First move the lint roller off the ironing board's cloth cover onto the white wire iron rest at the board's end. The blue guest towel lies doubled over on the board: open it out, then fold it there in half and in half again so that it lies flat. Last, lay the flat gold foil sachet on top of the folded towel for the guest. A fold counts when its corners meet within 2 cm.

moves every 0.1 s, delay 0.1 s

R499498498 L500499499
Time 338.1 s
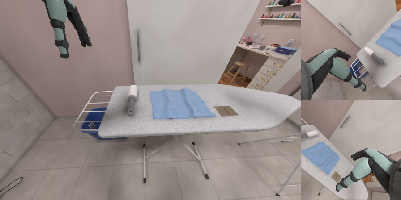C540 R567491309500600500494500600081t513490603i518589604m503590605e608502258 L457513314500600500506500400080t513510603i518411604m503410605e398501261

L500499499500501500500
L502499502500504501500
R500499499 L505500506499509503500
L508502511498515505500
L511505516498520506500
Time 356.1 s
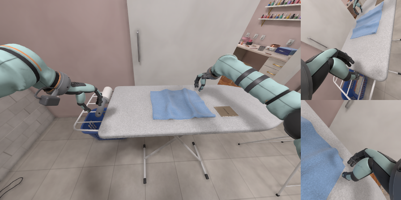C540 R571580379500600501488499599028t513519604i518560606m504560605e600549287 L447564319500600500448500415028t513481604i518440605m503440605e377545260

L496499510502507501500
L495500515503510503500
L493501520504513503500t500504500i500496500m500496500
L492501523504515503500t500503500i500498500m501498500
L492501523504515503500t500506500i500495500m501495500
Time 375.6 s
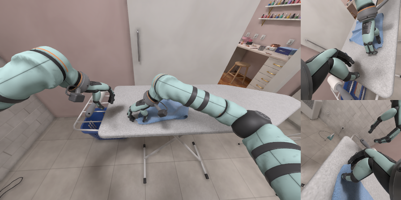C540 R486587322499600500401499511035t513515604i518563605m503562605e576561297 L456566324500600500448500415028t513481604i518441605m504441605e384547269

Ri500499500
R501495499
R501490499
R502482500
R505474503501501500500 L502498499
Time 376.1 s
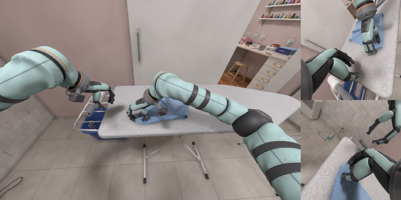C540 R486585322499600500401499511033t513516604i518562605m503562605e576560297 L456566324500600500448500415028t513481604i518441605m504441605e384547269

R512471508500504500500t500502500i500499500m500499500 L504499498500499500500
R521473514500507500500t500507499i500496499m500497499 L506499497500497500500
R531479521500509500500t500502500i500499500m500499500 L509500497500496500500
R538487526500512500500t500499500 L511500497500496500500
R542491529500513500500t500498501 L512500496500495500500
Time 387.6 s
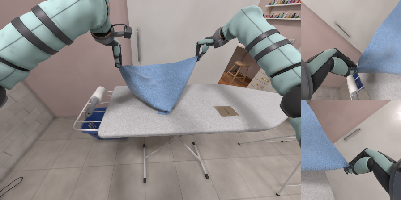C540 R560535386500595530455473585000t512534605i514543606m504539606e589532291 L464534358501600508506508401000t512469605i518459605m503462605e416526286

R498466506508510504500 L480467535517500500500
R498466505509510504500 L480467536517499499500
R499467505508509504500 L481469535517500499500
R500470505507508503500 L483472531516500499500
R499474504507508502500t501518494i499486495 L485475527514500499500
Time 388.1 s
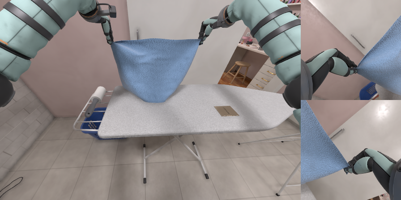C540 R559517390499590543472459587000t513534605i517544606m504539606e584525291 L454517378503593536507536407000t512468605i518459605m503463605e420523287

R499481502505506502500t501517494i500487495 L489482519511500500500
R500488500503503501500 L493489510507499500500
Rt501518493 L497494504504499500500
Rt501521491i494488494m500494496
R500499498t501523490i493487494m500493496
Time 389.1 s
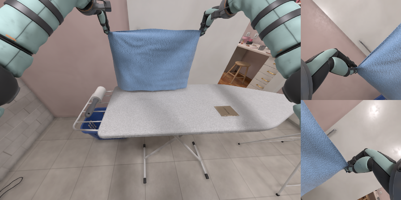C540 R559512392501588547478454586000t514537605i519544606m504538605e582523291 L451512385503589546507545411000t512468605i519459605m503463605e423522287

hold
hold
hold
hold
hold
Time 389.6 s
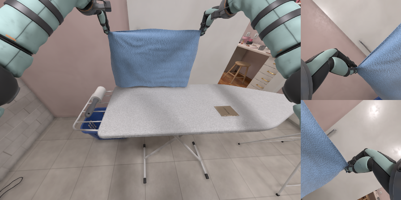C540 R559512392501588547478454586000t514537605i519544606m504537605e582523291 L451512385503589546507545411000t512468605i519459605m503463605e423522287

hold
hold
hold
hold
hold
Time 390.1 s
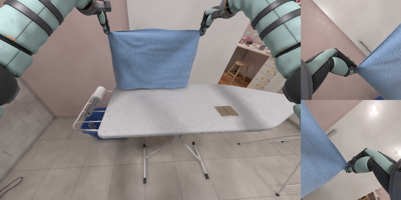C540 R559512392501588547478454586000t514537605i519544606m504537605e582523291 L451512385503589546507545411000t512468605i519459605m503463605e423522287

hold
hold
hold
hold
hold
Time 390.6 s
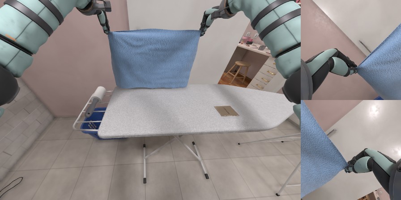C540 R559512392501588547478454586000t514537605i519544606m504537606e582523291 L451512385503589546507545411000t512468605i519459605m503463605e423522287

hold
hold
hold
hold
hold
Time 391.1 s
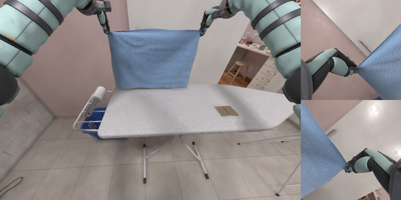C540 R559512392501588547478454586000t514537605i519544606m504537606e582523291 L451512385503589546507545411000t512468605i519459605m503463605e423522287

hold
hold
hold
hold
hold
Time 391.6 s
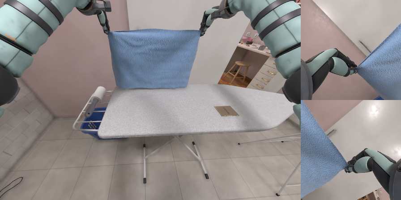C540 R559512392501588547478454586000t514537605i519544606m504537606e582523291 L451512385503589546507545411000t512468605i519459605m503463605e423522287

hold
hold
hold
R500501497498500500500 L500501496498500500500
R500504495496499500500 L500504495496501500500
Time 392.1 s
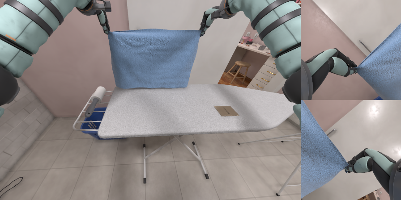C540 R559512392501589546478455587000t514537605i519544606m504537606e582523291 L451512385503589545507544411000t512468605i519459605m503463605e423522287

R500509491492498500500 L501509491493501501500
R501513486488497499500 L502513486489501501500
R501515481485496499500 L501515481486501501500
R502517477483495499500e498495500 L501517477484502502500
R502520473483496499500e505502498 L502520473484502502500
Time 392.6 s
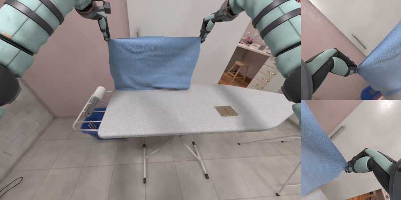C540 R559519385500596529474472592000t514537605i519544606m504537606e582522291 L451519379502596528505527404000t512468605i519459605m503463605e423522287

R502522469485496500500e515509497 L502523470485502501500
R503527467488496500500 L502527467488503501500
R503531464491497499500 L502531464491503501500
R502534462493497500500 L502535462493503501500
R503536460494497500500 L501536461495503500500
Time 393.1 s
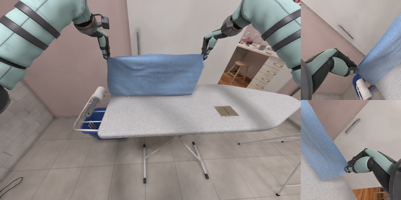C540 R560536366500600507468493594000t514537605i519544606m504537606e599530285 L453536360500600506498506400000t512468605i519459605m503462605e410531285

R503537460494498500500 L502537460496503500500
R503537461495498500500 L502538461496503500500
R503537461 L502539462496503500500
R503538462497499500500 L502539462497503500500
R502538462498498501500 L502539461498503500500
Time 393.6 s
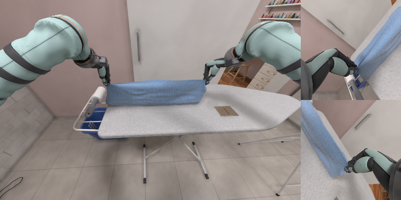C540 R562557346500600501465499594000t514537605i519544606m504537606e616537270 L454557340500600501493501400000t512468605i519459605m503462605e394541277

R502538462 L502539461499503500500
R503537462 L501538462499503500500
R503535464 L501536464499503500500
R502532468498499500500 L502533468499503500500
R502528472 L502530472
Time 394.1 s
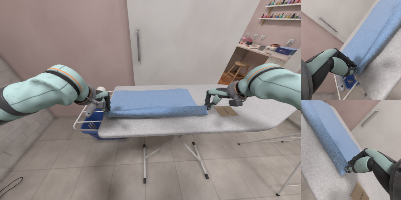C540 R563577328499600501464499593000t514537605i519544606m504537606e626537254 L455577321500600502487502401000t512468605i519459605m503462605e384549269

R502523476499499500500 L501524476499502500500
R501518481 L501518480
R501512486 L501513486
R501507491 L500508491
R501503495
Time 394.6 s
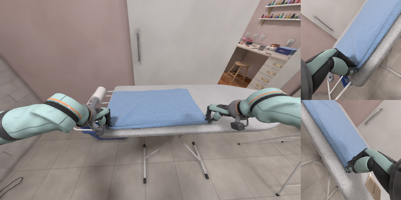C540 R563586319499600500463499593000t514537605i519544606m504537606e628535248 L456586313500600501486501401000t512468605i519459605m503462605e382553266

L500501496
hold
hold
hold
hold
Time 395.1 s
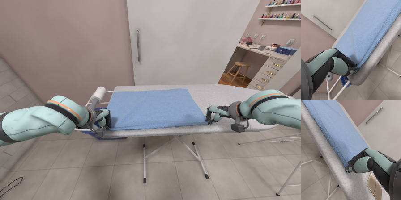C540 R564586319499600500463500593000t514537605i519544606m504537606e628535248 L456587313500600501486501401000t512468605i519459605m503462605e382553266

hold
hold
hold
hold
hold
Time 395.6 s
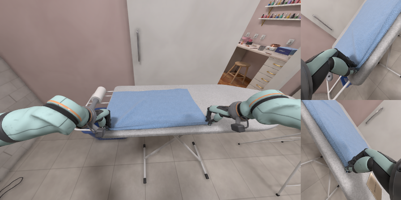C540 R564586319499600500463500593000t514537605i519544606m504537606e628535248 L456587313500600501486501401000t512468605i519459605m503462605e382553266

hold
hold
hold
hold
hold
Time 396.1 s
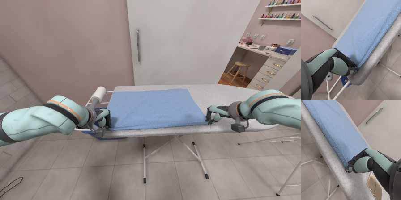C540 R564586319499600500463500593000t514537605i519544606m504537606e628535248 L456587313500600501486501401000t512468605i519459605m503462605e382553266

hold
hold
hold
hold
hold
